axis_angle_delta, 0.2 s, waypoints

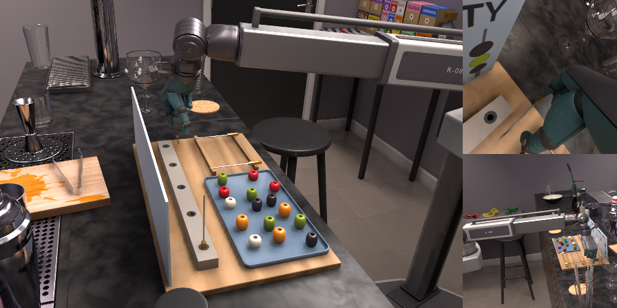R 712 -438 53, -5 24 -97, -3 -97 -24, 38, tips 15 9 122, 15 88 122, 6 36 87, -9 31 78, -18 32 70. Base. Camera 1121 390 471, -50 -73 -47, -84 55 4

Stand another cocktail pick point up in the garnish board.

position: -0.1 -0.3 -0.1; rotation: -0.25 0.16 0.95 8.4; gripper: 2.8; thumb: 0.0 0.6 0.0; index: 0.0 -1.0 0.1; middle: 0.0 0.0 0.0; ring: 0.0 0.0 0.0; little: 0.0 0.1 0.0
